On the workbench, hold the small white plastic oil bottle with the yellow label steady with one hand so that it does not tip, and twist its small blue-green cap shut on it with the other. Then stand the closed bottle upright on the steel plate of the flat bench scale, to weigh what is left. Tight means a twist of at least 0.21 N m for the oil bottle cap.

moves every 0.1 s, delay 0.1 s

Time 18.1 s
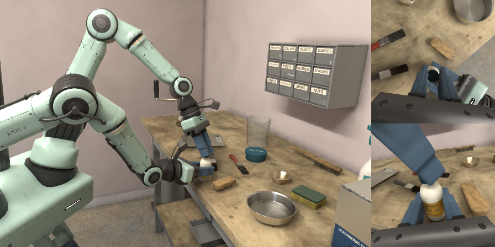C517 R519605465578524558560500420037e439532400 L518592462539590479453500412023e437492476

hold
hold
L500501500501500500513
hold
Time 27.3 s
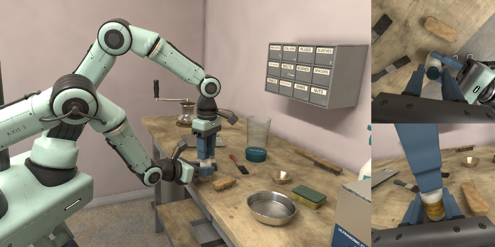C517 R519605465578524558560500420037e439532400 L516594463500600500434500425024e451499454

L500500500500500500493
hold
hold
L500500500500502500500
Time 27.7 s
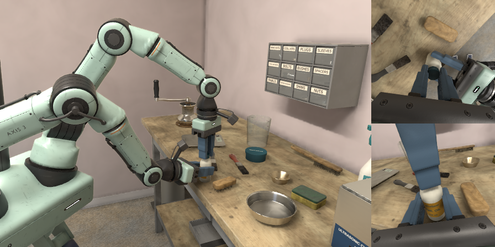C517 R518605465578524558560500420037e439532400 L516594463500600500434500425023e451499454

L500500500500508500500
L500500500500518500500
L500500500500535500500
L500500500500551500500
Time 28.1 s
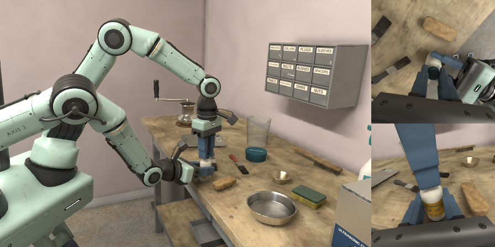C517 R518605465578524558560500420037e439532400 L516594463500600500427500432023e451499455

L500500500500563500500
L500500500500568500500
L500500500500570500500
L500500500500571500500
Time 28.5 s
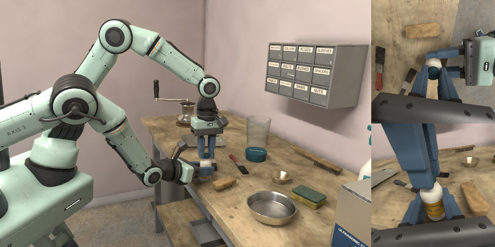C517 R518605465578524558560500420037e439532400 L516594463500600500401500490023e451498460

L500500500500571500500
L500500500500571500500
L500500500500571500500
L500500500500571500500
